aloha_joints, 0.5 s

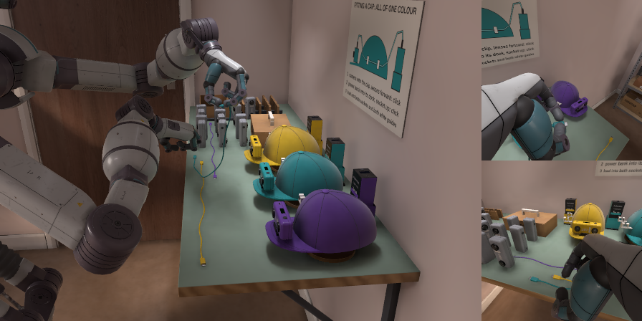R joints 83 17 -72 121 20 -82 96, 593 237 69, 4 53 -85, 100 2 6, 10, tips 24 37 133, 26 80 135, 9 55 93. L joints 101 38 -53 108 79 -68 53, 718 -33 288, -22 -53 -82, -92 39 -1, 0, tips 24 -44 133, 27 -70 136, 9 -56 79. Torso joints 402. Base. Camera 669 -1065 573, 9 92 -39, 100 -9 0
[1.764, 0.660, -0.932, 1.889, 1.386, -1.194, 0.920, 0.00, 0.024, -0.044, 0.133, 0.027, -0.070, 0.136, 0.009, -0.056, 0.079, 1.444, 0.294, -1.250, 2.118, 0.342, -1.437, 1.677, 0.08, 0.024, 0.037, 0.133, 0.026, 0.080, 0.135, 0.009, 0.055, 0.093, 0.402, 0.000, 0.000, 0.000]

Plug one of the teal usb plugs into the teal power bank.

[1.765, 0.660, -0.932, 1.890, 1.385, -1.194, 0.921, 0.00, 0.025, -0.049, 0.131, 0.028, -0.064, 0.133, 0.009, -0.056, 0.079, 1.399, 0.168, -1.255, 1.990, 0.254, -1.453, 1.788, 0.08, 0.024, 0.037, 0.133, 0.026, 0.080, 0.135, 0.008, 0.055, 0.093, 0.402, 0.000, 0.000, 0.000]
